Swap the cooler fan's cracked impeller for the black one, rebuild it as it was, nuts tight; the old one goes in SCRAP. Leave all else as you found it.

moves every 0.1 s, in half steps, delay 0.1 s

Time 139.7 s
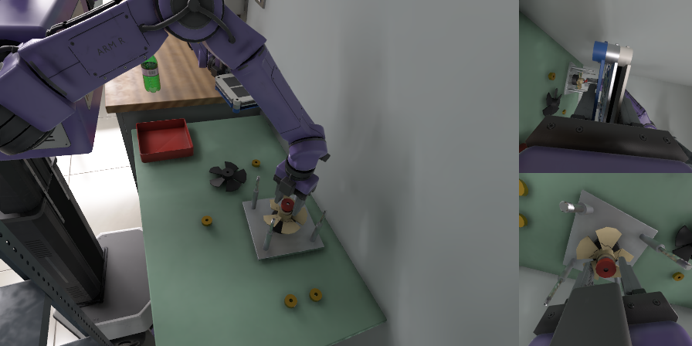C545 R536653368500600500423500564047e477538367 L502626473566501425501400500036e420554516

R498500499500504500460
R498500499500500500460
R500500500500500500465
hold
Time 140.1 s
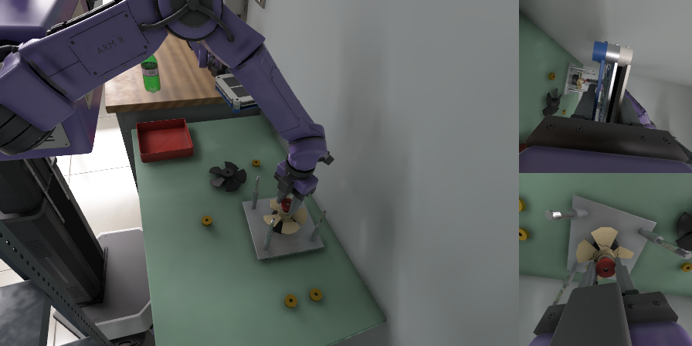C545 R536652368500600499434500575034e477538367 L502626473566501425501400500036e420554516

hold
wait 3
R500500500500454500500
R500500500500410500500
R500500500500372500500
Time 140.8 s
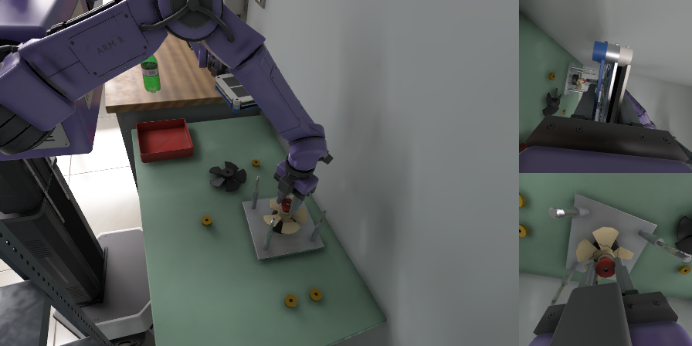C545 R536652368500600499426500567034e477538367 L501625473566501425501400500036e420554516

R500500500500360500500
R500500500500358500500
R500500500500356500500
R498500499500356500500e516492445
